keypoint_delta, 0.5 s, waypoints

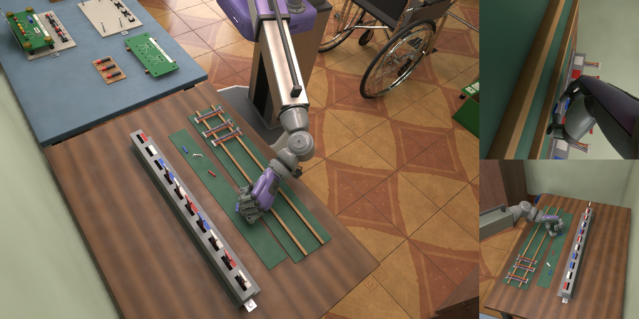R 51 781 405, -80 60 1, -3 -2 -100, 9, tips 17 27 104, 18 68 105, 6 36 86, -9 31 78, -18 32 69. Base. Camera 1593, 6 81 58, 100 -7 0

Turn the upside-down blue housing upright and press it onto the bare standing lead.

R505479500501500505501500496t500500500i500499500m500500500r500500500l500500501 B500500500
